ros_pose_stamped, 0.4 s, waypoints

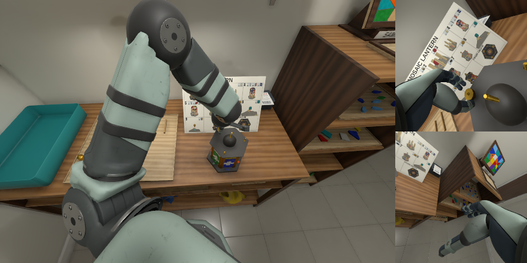R 404 -253 422, 1 0 -100, 100 0 1, 81, tips 13 -10 103, 18 89 104, 3 90 105, -11 90 102. L 509 179 177, -1 1 -100, -90 -44 0, 34, tips 13 -16 104, 20 -63 105, 5 -62 105, -8 -34 55. Base. Head 33 53. Camera 116 39 684, 51 33 -80, 55 -84 0
right_pose: {position: {x: 0.4039, y: -0.2531, z: 0.4217}, orientation: {x: 0.707, y: 0.707, z: 0.002, w: 0.003}}
right_gripper: {position: 0.0806}
right_thumb: {thumb_x: 0.0125, thumb_y: -0.0103, thumb_z: 0.1033}
right_index: {index_x: 0.0178, index_y: 0.0890, index_z: 0.1043}
right_middle: {middle_x: 0.0033, middle_y: 0.0896, middle_z: 0.1053}
right_ring: {ring_x: -0.0106, ring_y: 0.0899, ring_z: 0.1022}
left_pose: {position: {x: 0.5091, y: 0.1789, z: 0.1774}, orientation: {x: -0.850, y: 0.527, z: 0.006, w: 0.003}}
left_gripper: {position: 0.0339}
left_thumb: {thumb_x: 0.0126, thumb_y: -0.0160, thumb_z: 0.1043}
left_index: {index_x: 0.0199, index_y: -0.0626, index_z: 0.1050}
left_middle: {middle_x: 0.0051, middle_y: -0.0624, middle_z: 0.1052}
left_ring: {ring_x: -0.0081, ring_y: -0.0337, ring_z: 0.0550}
base: {forward: 0.0000, left: 0.0000, turn_left: 0.000}
head: {pan: 0.578, tilt: 0.920}

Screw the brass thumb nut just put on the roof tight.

right_pose: {position: {x: 0.4040, y: -0.2525, z: 0.4218}, orientation: {x: 0.707, y: 0.707, z: 0.000, w: 0.000}}
left_pose: {position: {x: 0.5108, y: 0.1800, z: 0.1754}, orientation: {x: -0.991, y: 0.136, z: 0.006, w: 0.003}}
left_gripper: {position: 0.0335}
left_thumb: {thumb_x: 0.0127, thumb_y: -0.0159, thumb_z: 0.1043}
left_index: {index_x: 0.0199, index_y: -0.0623, index_z: 0.1050}
left_middle: {middle_x: 0.0051, middle_y: -0.0625, middle_z: 0.1052}
left_ring: {ring_x: -0.0081, ring_y: -0.0340, ring_z: 0.0542}
base: {forward: -0.0006, left: -0.0003, turn_left: -0.001}
